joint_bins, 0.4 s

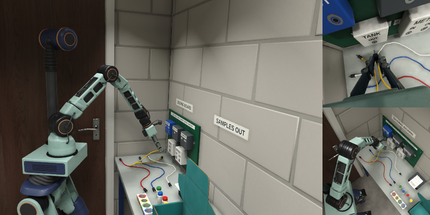R joints -46 41 2 100 -50 18 71, 500 424 116, 45 18 -87, 36 -93 0, 15. Torso joints 388. Base. Camera 588 -1190 700, -5 98 -19, 100 6 4

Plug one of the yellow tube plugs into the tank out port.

129 129 129 126 129 129 127 1 128 128 128 128
